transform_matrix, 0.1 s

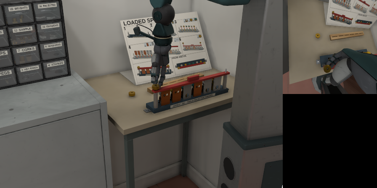R 274 240 122, -49 34 -80, 66 -44 -60, 38, tips 15 20 125, 23 72 125, 6 73 125. Base. Camera -722 516 551, 89 -20 -42, -23 -97 -2
matrix: 0.562 0.664 -0.493 0.274 0.827 -0.445 0.343 0.240 0.009 -0.600 -0.800 0.122; gripper: 0.038; thumb: 0.015 0.020 0.125; index: 0.023 0.072 0.125; middle: 0.006 0.073 0.125
base: 0.000 0.000 0.000

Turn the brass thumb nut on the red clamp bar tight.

matrix: 0.896 0.354 -0.267 0.274 0.443 -0.714 0.542 0.241 0.001 -0.604 -0.797 0.122; gripper: 0.034; thumb: 0.015 0.019 0.125; index: 0.022 0.070 0.125; middle: 0.006 0.069 0.124
